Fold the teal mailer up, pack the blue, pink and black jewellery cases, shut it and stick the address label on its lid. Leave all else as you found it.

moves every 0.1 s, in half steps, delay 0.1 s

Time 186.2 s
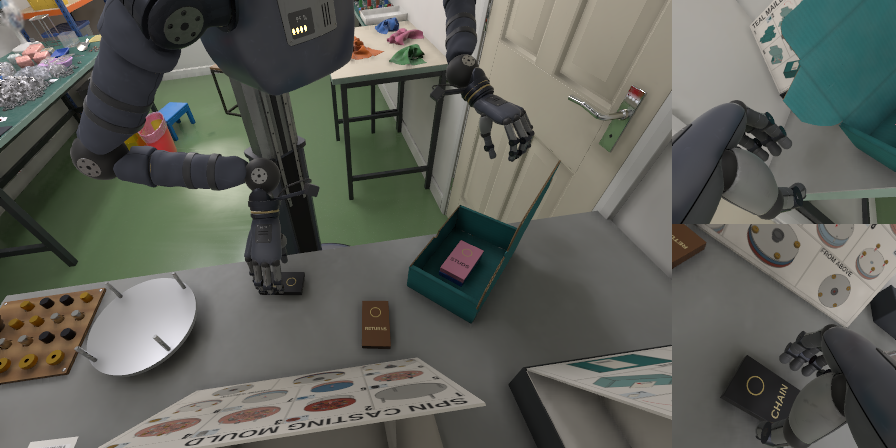C546 R456649356500600500495500400067t515506625i521587625m504587625r488588622l474587610e378582384 L588616409521591463455542579039t515480624i521426626m505426625r488426621l473423610e577547518

R500538500500506500500t500504500i500495500m500495500l499500499
R499528502t500504500i500495500m500495500r500495500l499502499
R499514502t499504500i500495500m500495500r500495500l499503498
R500504500t499504500i500495500m500495500r500495500l499504498
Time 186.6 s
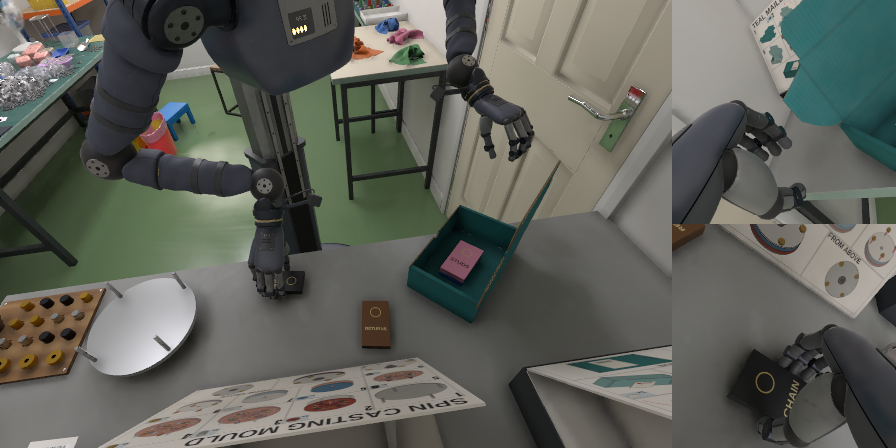C546 R456655356500600500492500400055t516510625i521581625m504581625r488581622l474582611e381584386 L588616409521591463455542579039t515480624i521426626m505426625r488426621l473423610e577547518

Rt500499500i500499500m499500500r500498500l499508498
Rt500505500i500498500m500499500
Rt501512499i500496499m500498499r500499499
Rt501517498i500493499m500496499r500498499
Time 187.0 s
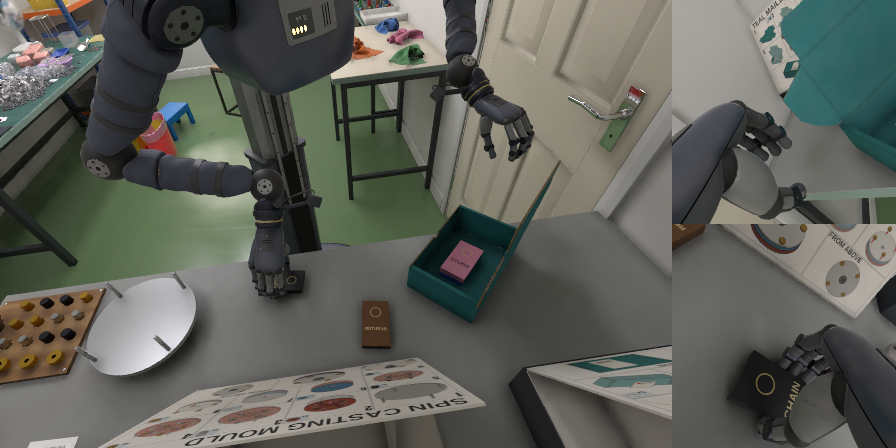C546 R456656356500600500492500400054t515510625i521579625m504579626r488579622l473589609e381584386 L588616409521591463455542579039t515480624i521426626m505426625r488426621l473423610e577547518

Rt501515498
Rt500515498i500492499m500494499
Ri500491499
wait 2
R500478500e496496492
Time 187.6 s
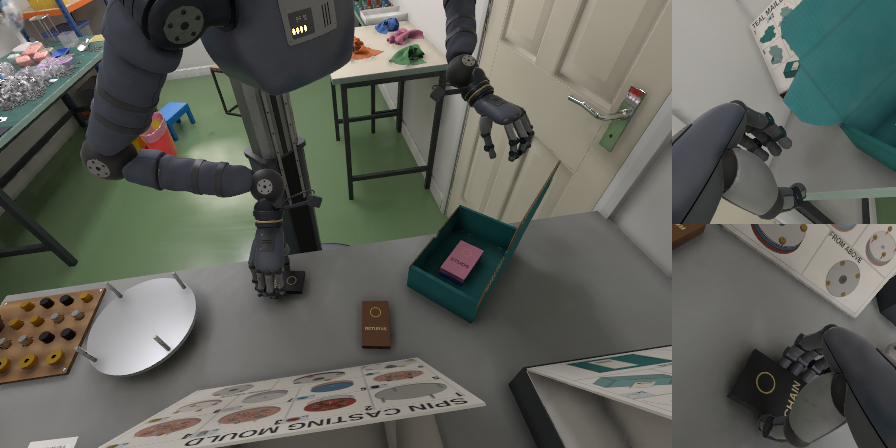C546 R456656356500600500492500400051t516512624i521578625m504579625r487579621l472590609e381584386 L588616409521591463455542579039t515480624i521426626m505426625r488426621l473423610e577547518

R500452500e490490490
R500426500e488486493
R504408501e489488494
R522406502500494500500e506504492
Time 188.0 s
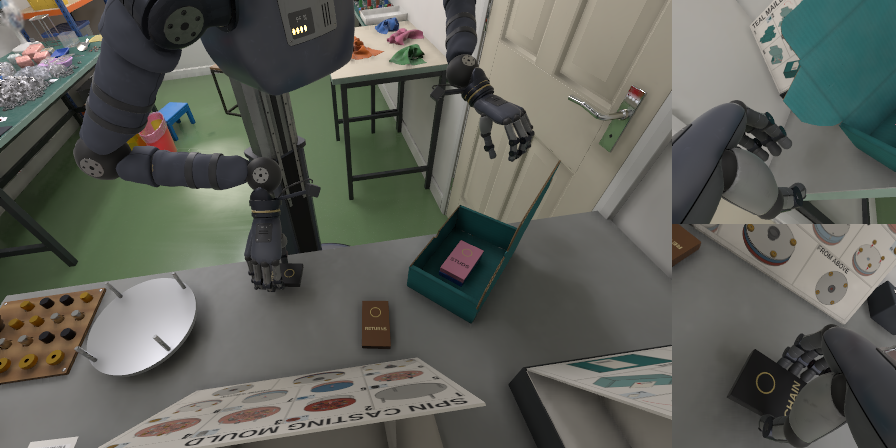C546 R456646356500600500492500400051t516512624i521578625m504579625r487579621l472590609e379582384 L588616409521591463455542579039t515480624i521426626m505426625r488426621l473423610e577547518

R544418502500488500500e528526491
R570446505500482500500e556548491
R592474507500476500500
R600492506500472500500
